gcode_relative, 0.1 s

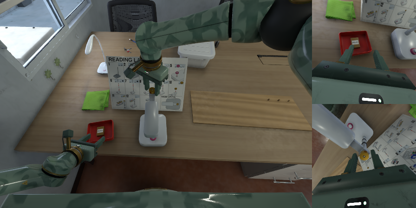R 484 14 277, 0 0 -100, 60 80 0, 40. L 354 270 101, 75 -15 -64, -19 -98 1, 58. Base. Head 0 54. Camera 118 0 682, 59 0 -81, 0 -100 0

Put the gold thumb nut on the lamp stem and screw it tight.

T1 G91 G1 X0.0 Y0.0 Z0.0 A0.0 B0.0 C0.0 S40.3
